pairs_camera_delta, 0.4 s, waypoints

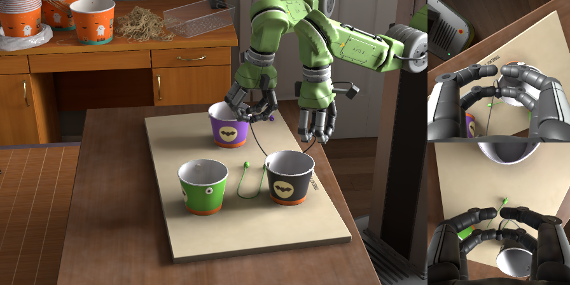R 80 -57 1691, -16 85 50, 93 -4 38, 3, tips 18 -9 131, 18 9 130, -18 11 131, -18 -11 131. L 235 -7 1601, 9 89 45, -42 44 -80, 3, tips 19 9 130, 18 -9 130, -18 -11 130, -18 11 131. Base. Camera 924, -1 -87 -49

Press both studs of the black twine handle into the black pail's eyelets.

R: position x=+10 y=+12 z=-5 rotation rx=-1.1 ry=-27.7 rz=-13.3 grip=+1 thumb thumb_x=+0 thumb_y=+0 thumb_z=+0 index index_x=+0 index_y=+0 index_z=+0 middle middle_x=+0 middle_y=-21 middle_z=-14 ring ring_x=+0 ring_y=+22 ring_z=-14 | L: position x=+40 y=-1 z=+11 rotation rx=+0.0 ry=+0.0 rz=-0.3 grip=-1 index index_x=+0 index_y=+0 index_z=+0 middle middle_x=+0 middle_y=+25 middle_z=-17 ring ring_x=+0 ring_y=-24 ring_z=-16 | base forward=+0 left=+0 turn_left=+0.1
